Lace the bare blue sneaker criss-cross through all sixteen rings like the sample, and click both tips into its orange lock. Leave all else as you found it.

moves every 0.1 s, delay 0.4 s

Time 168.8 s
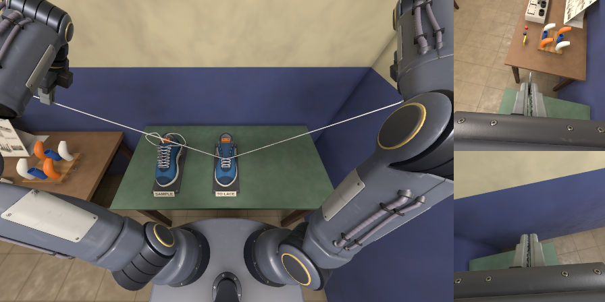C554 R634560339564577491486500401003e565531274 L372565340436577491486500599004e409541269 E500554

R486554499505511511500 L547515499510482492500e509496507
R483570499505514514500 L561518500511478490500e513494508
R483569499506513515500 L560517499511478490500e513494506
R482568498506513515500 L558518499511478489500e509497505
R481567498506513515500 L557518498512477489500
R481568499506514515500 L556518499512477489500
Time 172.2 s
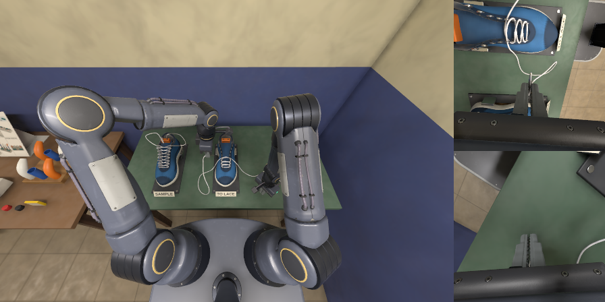C554 R544695320499600500444499583003e534559314 L483644346490599495506496400004e439547304 E500554

R501501499500500500500 L519521514496491510500
R500500499 L510519508498495505500
L505517503500498502500e509518509
L502510500
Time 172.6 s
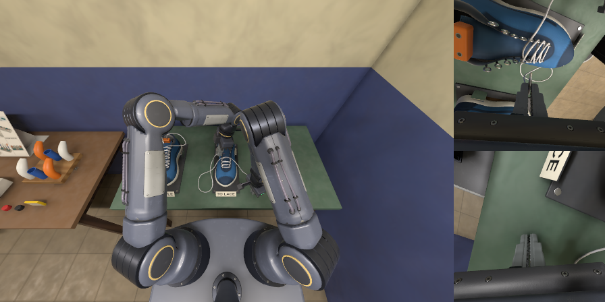C554 R537697321500600500455500589005e524562312 L495654355471594482531492405004e461562318 E500554

hold
L500500499
hold
hold
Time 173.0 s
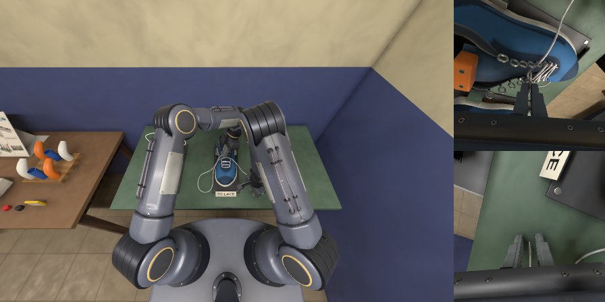C554 R537698321500600500455500589020e523562312 L498661357467592479536492407004e467570322 E500554

hold
R501500499
hold
hold
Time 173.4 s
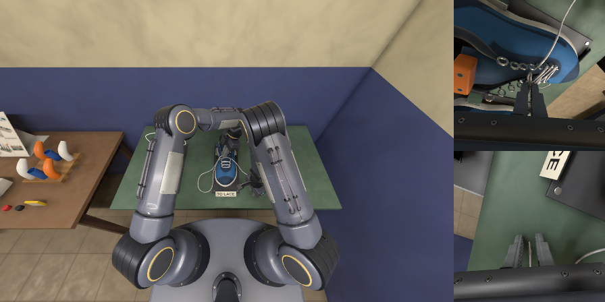C554 R537698321500600500455500589020e523562312 L498661357467592479535492407004e467570322 E500554

hold
R500491499 L502500500500500499500
R502482499500498500494 L504501501501500498500
R508479500500488500500 L505501501
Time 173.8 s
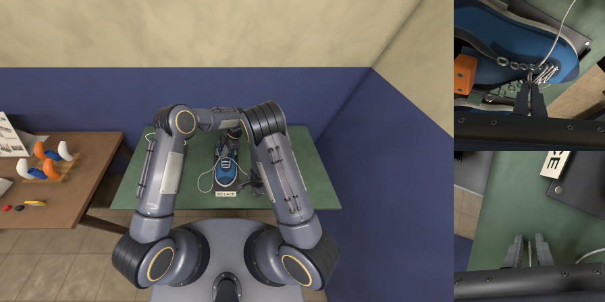C554 R537698321500600500455500589020e523562313 L498661357467592479535492407004e467570322 E500554

R516482500500478500500e511486493 L505502500501500499500
R521484500500472500500e519487497 L506503501501501497500
R522484500500470500500e521486497 L506503502502503494500
R521484500500471500500e521487495 L506503502503503492500
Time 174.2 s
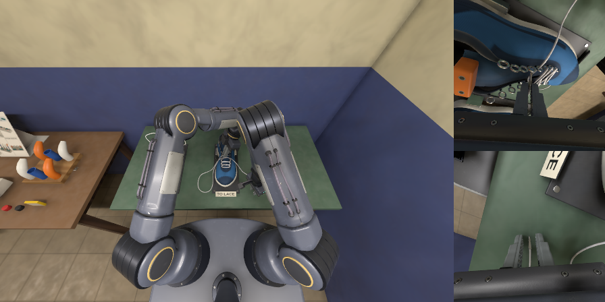C554 R539692322500600500449500586014e522558308 L499662358468593480535492407004e468570322 E500554

R522484500500471500500e520487494 L505503501503503492500
R522484500500471500500 L503502500501502495500
R519485500500473500500 L501500500500501498500
R512490500500482500500
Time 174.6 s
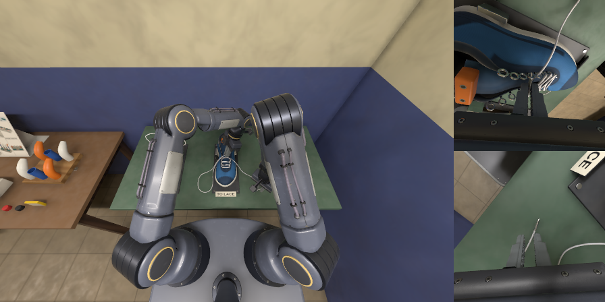C554 R549685322500600500416500554014e530552306 L502664359476596484532492405004e466570322 E500554

L500499499
hold
hold
hold
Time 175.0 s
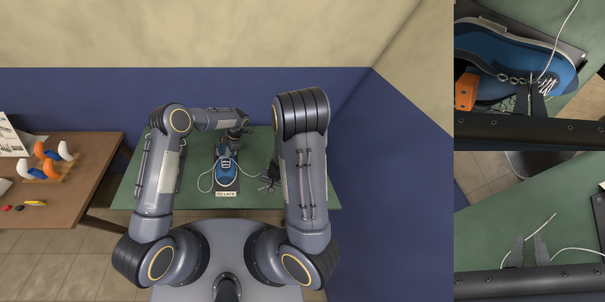C554 R555680322499600500403499525014e538547303 L503664360479596485530491405004e464570322 E500554

hold
hold
hold
R499493504501489501500 L500499499501500500510
R500487508502478502500
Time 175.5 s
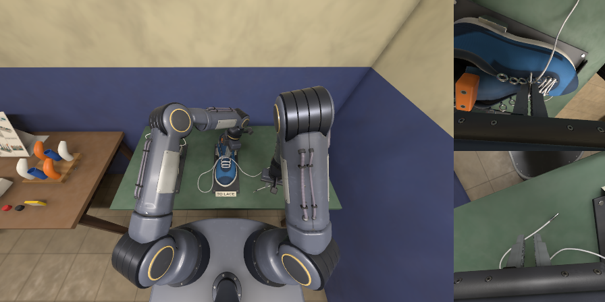C554 R555680322500600500403500525014e538547303 L503664359479596485530491405004e464569322 E500554

R500484510502472503500 L500499499500500500500
R500484510502472503500
R500484511502472504500 L499500499
R500484510502472503500 L499499499
R500484511503472503500 L499496499
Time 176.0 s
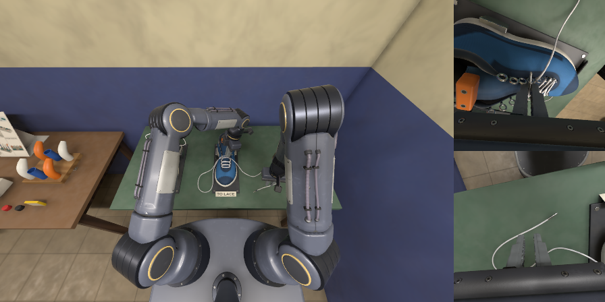C554 R555676325497600501400497500014e542544300 L503664360479597485530492405014e464569322 E500554

R498485511503472503500e513494493 L499491499
R497485513505472502500 L500488500
R494486516507472500500 L497485499500503499500
R491486519510473499500 L484484495501514496500
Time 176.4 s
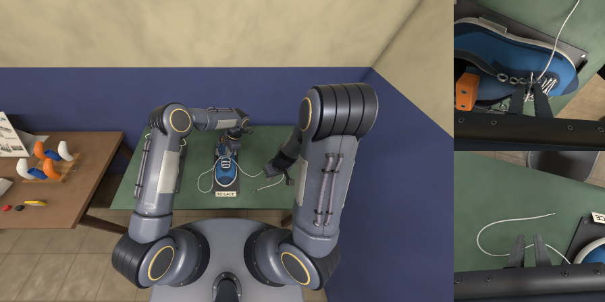C554 R555669330491600502408493460014e550540296 L503663360479596485530492405014e464569322 E500554

R488487522513473498500 L470482491502527492500
R484487525516473497500 L463481489502535489500e448473482
R481488528518473496500 L462481488501537489500e445478480
R479489528519475496500 L465484489501536490500e450484480
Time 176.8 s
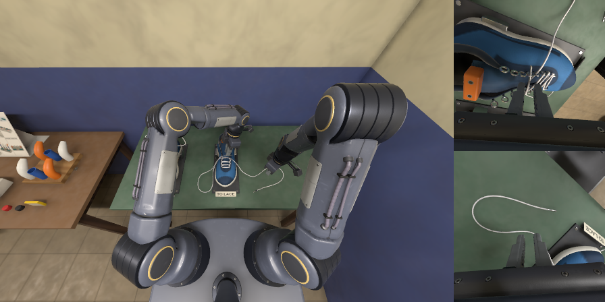C554 R553664337488599507431497427014e554538293 L500658359480597487522491403014e460565320 E500554

R476491527519477497500 L467485490501536492500e455487479
R471493524517479498500 L469487491500537493500
R468495519514483498500 L472490493500537494500
R465498514510487498500 L475493495500537496500
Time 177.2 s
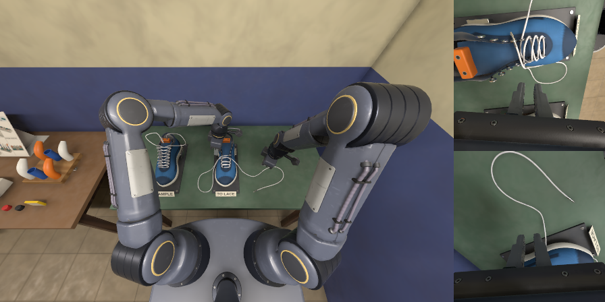C554 R545659350486595529468524408014e558537290 L484650354492600498464495407014e439555312 E500554

R462500509507491499500 L477495496500537498500
R459503506505495499500 L480497497499537499500e478506494
R458505502503498500500 L482498499499537499500
R459508500 L482500499500538500500
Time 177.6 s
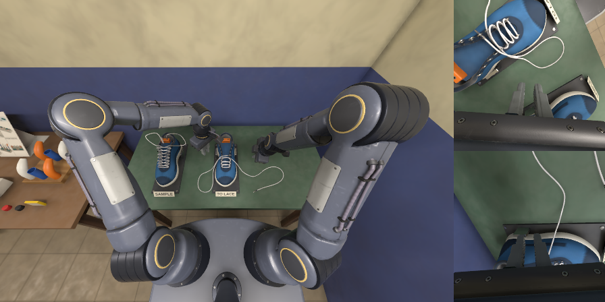C554 R533657357481589541489540409014e558538293 L474647352499600501426500432014e424552304 E500554

R467508499 L484500499500536500500
R480505499 L491499499500523501500
R493502499 L497499499500509500500
hold
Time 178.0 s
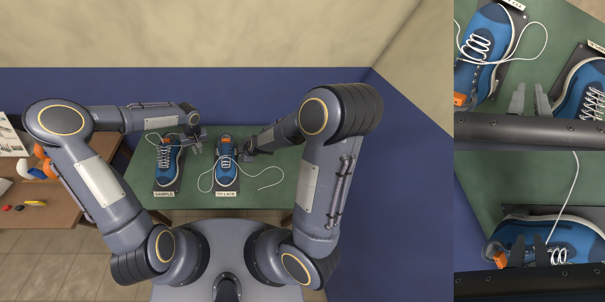C554 R517660359480587544494544410014e544541296 L466646352501600500402501480014e416554301 E500554

hold
hold
hold
R501499499
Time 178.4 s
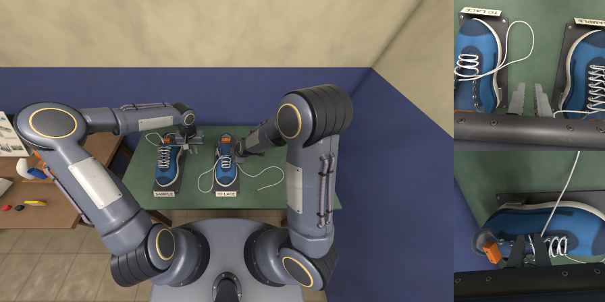C554 R511661359480587544493544410014e539542297 L463646352501600500400501500014e414554300 E500554

R502498499 L501499499
hold
R501499499
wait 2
R499505502 L503501500504514505500
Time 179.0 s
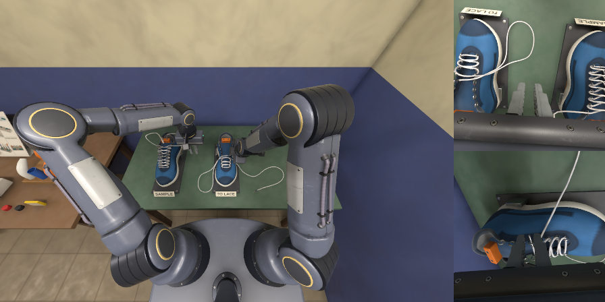C554 R512661359480587544493544410014e539542297 L463646352501600500400501500014e414554300 E500554

R498511505 L506502501509528509500e506499504
R498512506 L508502502511536511500e506498503
R499508503 L507501502511535510500e506497501
R499504501 L507501501510535510500e505497499
R500502501500500500486 L508501501511535511500e504497499
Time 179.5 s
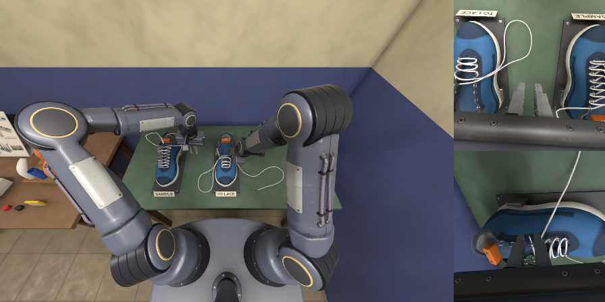C554 R511664361480587544493544410014e539544299 L465647352493599509404491525014e416554301 E500554

L507501502511535511500
L507501502511535511500
L507501502510535510500
L508501502511535510500
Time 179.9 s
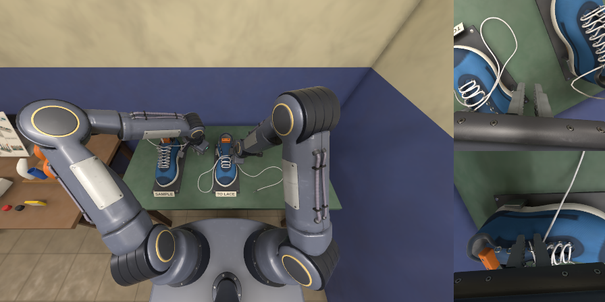C554 R510666362480587544493544410014e538546302 L467648353488596526425474561014e417552301 E500554

R500499499 L507502502511535510500
L506502501510532510500e494501497
L504500500506520506500
L502500499502508502500
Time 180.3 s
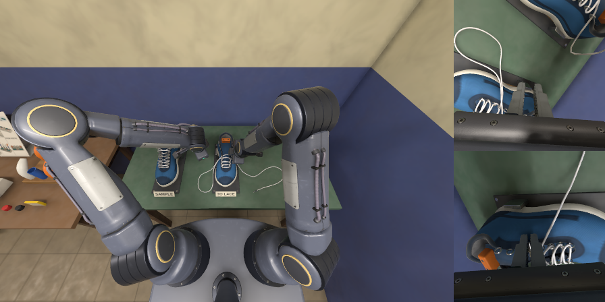C554 R510666362480588544494544410003e538546302 L470648355493589545469455584014e418551299 E500554

hold
hold
R513497499500500499500 L500499499
R526493499499500498500 L503500500
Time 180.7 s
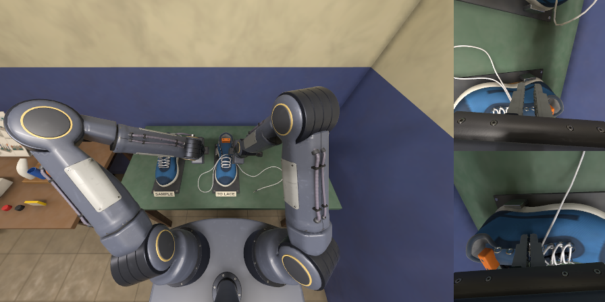C554 R510666362480588544493544410003e538546302 L472649355500584555500445584014e416551298 E500554

R537483497496501497500 L518504503
R541474495494502495500 L533509506
R542467493492502493500e503480470 L540512507
R542464492491502492500e499482470 L538512507
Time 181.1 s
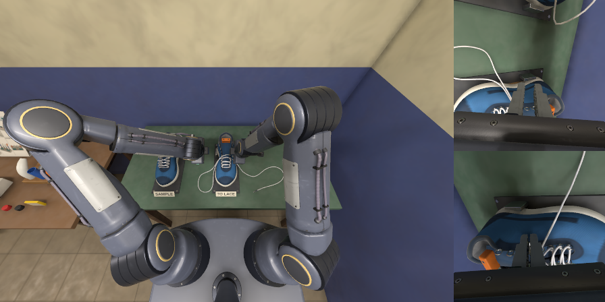C554 R517664361482588543494543410003e541544301 L473649355500584555500445584014e416551298 E500554

R542461491491503491500 L532513507
R545458491490503490500 L526513508
R546455491490503490500 L519514509
R546454491489503489500 L513513508
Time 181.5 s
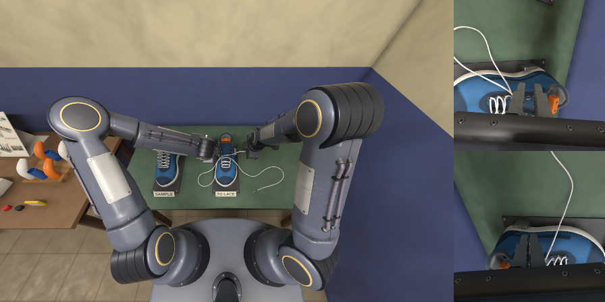C554 R534651359491594533495533406003e545537290 L488654359500584554500446584014e426558310 E500554

R545456491489503489500 L506508504
R545455491490503489500
R546454490490503490500 L500499500501500500500
R545455491491503489500e502499497
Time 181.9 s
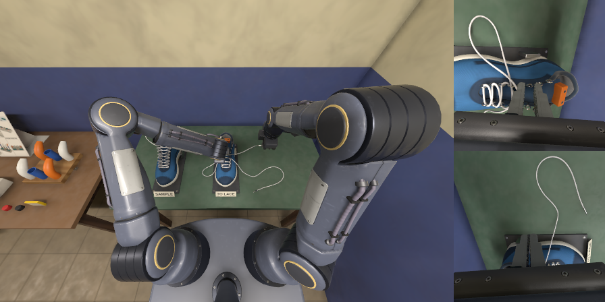C554 R552633355506598519495520402003e548532279 L495660362500584554500446584014e433564318 E500554

R546456492491503488500e499500499
R545456492493502488500e500500501
R546457491494502488500
R547457491495503487500
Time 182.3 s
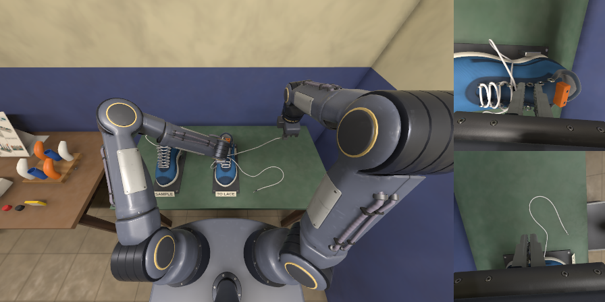C554 R572614352520598506492507401003e551530275 L495661363500584555500445584014e434565318 E500554

R547457492496503486500
R546457492497502485500
R544459492498501485500
R545459492499501486500e499502504
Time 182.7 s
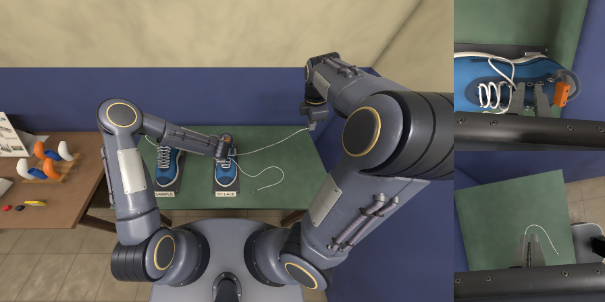C554 R588599349535594497490501400003e553530275 L495661363500583555500445583014e434565318 E500554

R543462493499502487500e499502506
R542463493499502488500e501503508
R537467493499501491500
R529474494499500494500
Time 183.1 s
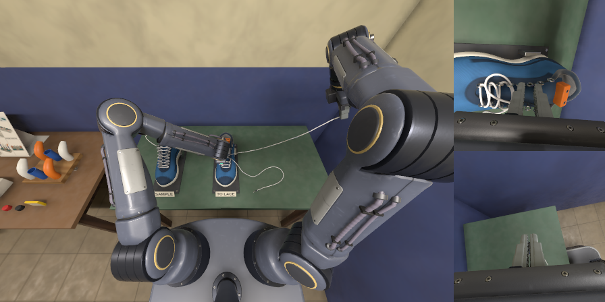C554 R610580346554584493487500401003e554530275 L495660363500584555500445584014e434564318 E500554

R517484496
hold
hold
hold
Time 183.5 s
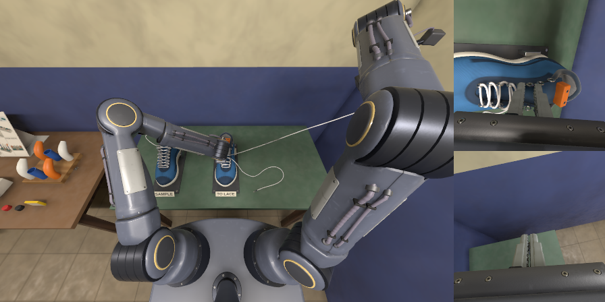C554 R624568344563577491486500401003e555531277 L495660363500584555500445584014e434564318 E500554

hold
hold
hold
R498500499
hold
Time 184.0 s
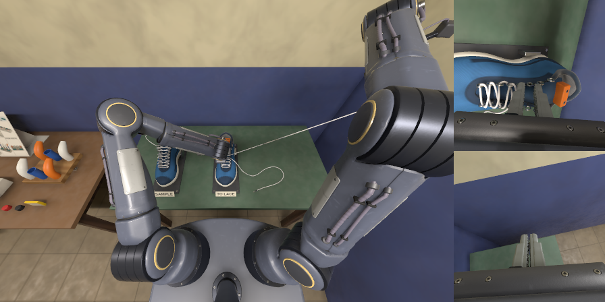C554 R624567344563577491486500401003e556531277 L495660363500584555500445584014e434564318 E500554

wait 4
L505492484500500500506
R500499498 L511485468e506489494
L518488456e514490497
L523497452e523496502
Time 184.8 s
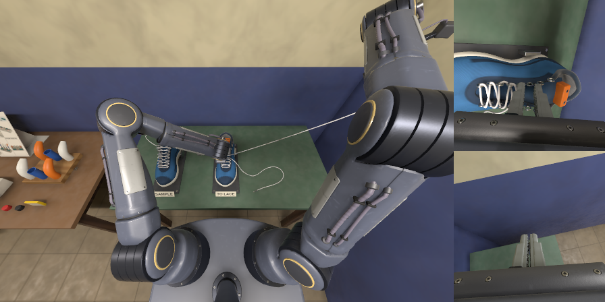C554 R624567344563577491486500401003e556531277 L495660363500584555500445584014e434564318 E500554

L528505454497498500500e533503507
L532511457495496499500e538509510
L537515462491493498500e540516513
L539519468488491497500
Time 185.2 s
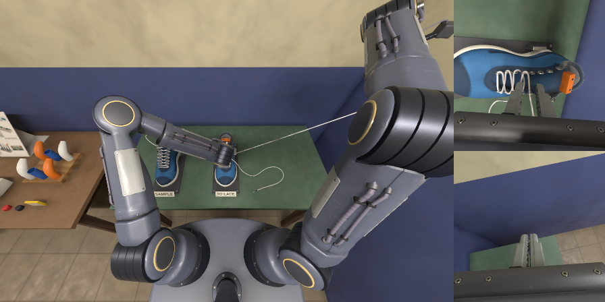C554 R624567344563577491486500401003e556531277 L502657347500583555500445583020e440561317 E500554

L543523476483488496500
L545526483480485495500
L545528489478484495500e526541516
L541529492479485495500e522543514
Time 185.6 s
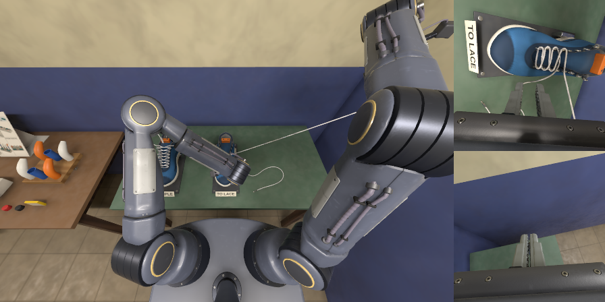C554 R624567344563577491486500401003e556531277 L515661333498588547493453588020e456566322 E500554

L536531493481486495500e519544512
L529531495485489496500e516540508
L518532497491493497500e513533505
L509532498496496498500e509526503
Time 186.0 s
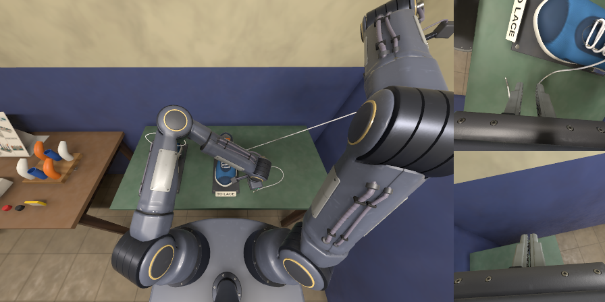C554 R624567344563577491486500401003e556531277 L533673326496598520472480594020e468582328 E500554

L502520499499499499500
L499507499
hold
L499499499
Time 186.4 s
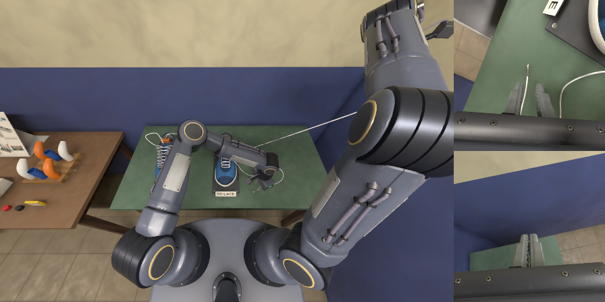C554 R624567344563577491486500401003e555531277 L544686324499600501458499591020e474596330 E500554

hold
hold
L499499500
L498499500
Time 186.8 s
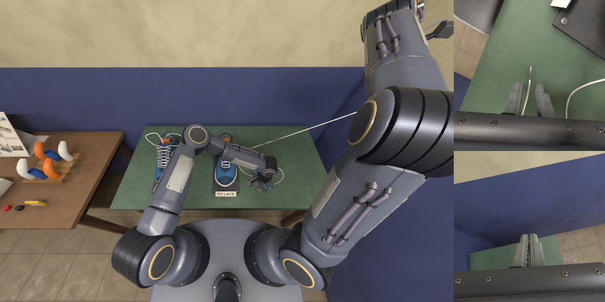C554 R624567344563577491486500401003e556531277 L544690324500600500458500591020e474597330 E500554

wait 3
L500510499
L500520499500499500500
L500519499
L499512500
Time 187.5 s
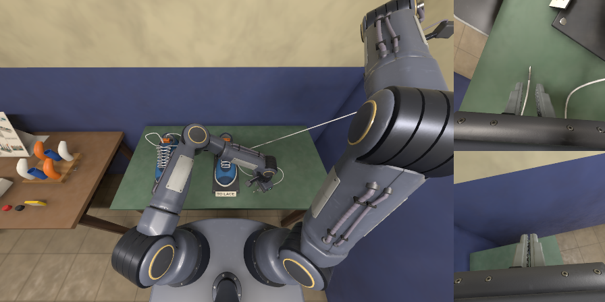C554 R624567344563577491486500401003e556531277 L544690325500600500458500591020e474597330 E500554

L499506499
L499503499
hold
hold
